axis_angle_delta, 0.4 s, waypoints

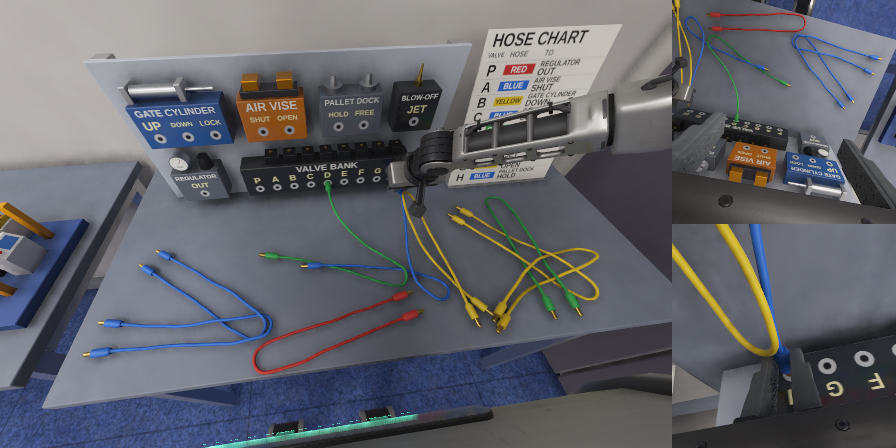R 554 -225 73, 51 0 -86, 0 100 0, 13. L 393 94 504, 0 0 -100, 0 100 0, 110. Base. Head -7 52. Camera 115 -9 513, 61 -8 -79, -12 -99 0

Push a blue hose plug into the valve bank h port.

right position: 0.9 0.0 -1.1; rotation: 0.40 -0.40 0.82 0.2; gripper: 0.0
left position: 0.0 0.0 0.0
base: 0.0 0.0 0.0
head: 0.0 -0.2
